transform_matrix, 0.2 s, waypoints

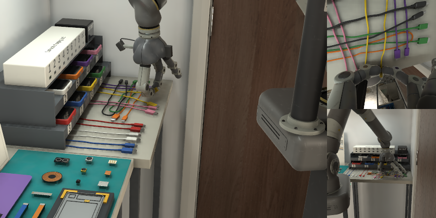R 435 385 872, 8 -10 -99, 83 -54 12, 1, tips 0 -14 157, 30 126 155, 0 10 159, -30 121 160. Base. Camera -944 607 1415, 90 -17 -39, -17 -99 4
matrix: 0.551 0.831 0.077 0.435 0.833 -0.544 -0.099 0.385 -0.040 0.119 -0.992 0.872; gripper: 0.001; thumb: 0.000 -0.014 0.157; index: 0.030 0.126 0.155; middle: 0.000 0.010 0.159; ring: -0.030 0.121 0.160
base: 0.000 0.000 0.000

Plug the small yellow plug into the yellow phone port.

matrix: 0.575 0.816 -0.057 0.434 0.778 -0.567 -0.269 0.387 -0.252 0.110 -0.961 0.872; gripper: 0.000; thumb: 0.000 -0.003 0.151; middle: 0.000 -0.007 0.149
